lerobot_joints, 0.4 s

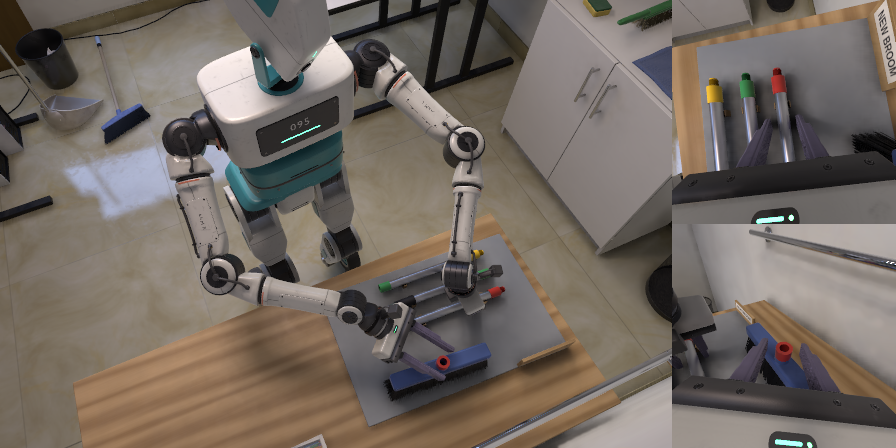R joints 57 14 -71 68 -149 27 29, 699 64 133, 71 54 -45, 61 -80 0, 60. L joints 77 20 -99 58 70 -83 -56, 586 251 29, 5 34 -94, 99 -15 0, 44. Torso joints 371. Base. Camera 859 -273 1309, -45 22 -87, 48 87 -3
{"right_j1.pos": 57.3, "right_j2.pos": 13.5, "right_j3.pos": -71.0, "right_j4.pos": 68.3, "right_j5.pos": -149.1, "right_j6.pos": 26.9, "right_j7.pos": 29.5, "right_grip.pos": 47, "left_j1.pos": 77.0, "left_j2.pos": 20.1, "left_j3.pos": -99.0, "left_j4.pos": 57.7, "left_j5.pos": 69.6, "left_j6.pos": -83.0, "left_j7.pos": -55.8, "left_grip.pos": 35, "t1.pos": 371.3, "forward.pos": 0.0, "left.pos": 0.0, "turn_left.pos": 0.0}

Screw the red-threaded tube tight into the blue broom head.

{"right_j1.pos": 57.2, "right_j2.pos": 13.1, "right_j3.pos": -71.0, "right_j4.pos": 67.4, "right_j5.pos": -149.2, "right_j6.pos": 26.4, "right_j7.pos": 29.3, "right_grip.pos": 47, "left_j1.pos": 76.5, "left_j2.pos": 19.9, "left_j3.pos": -99.1, "left_j4.pos": 57.0, "left_j5.pos": 69.2, "left_j6.pos": -82.3, "left_j7.pos": -56.1, "left_grip.pos": 35, "t1.pos": 371.3, "forward.pos": 0.0, "left.pos": -0.1, "turn_left.pos": 0.0}
